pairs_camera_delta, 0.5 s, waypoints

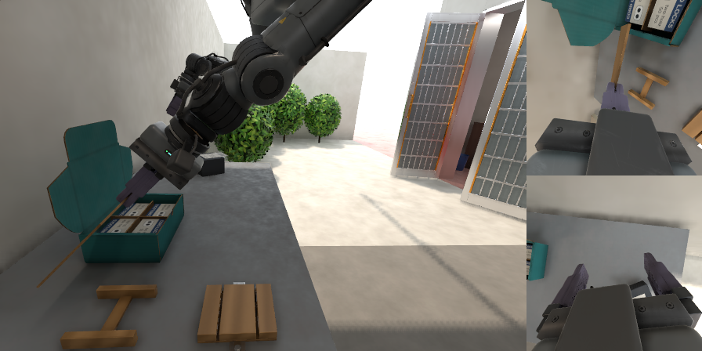R -364 -254 969, -52 85 8, -37 -31 87, 94. L -218 32 399, -73 67 15, 67 67 31, 2. Base. Camera 362, 5 -95 -32

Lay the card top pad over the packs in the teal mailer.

R: position x=+0 y=+0 z=+1 rotation rx=+0.1 ry=+0.0 rz=+0.0 | L: position x=-27 y=-52 z=+158 rotation rx=-0.1 ry=+1.6 rz=+1.1 grip=-2
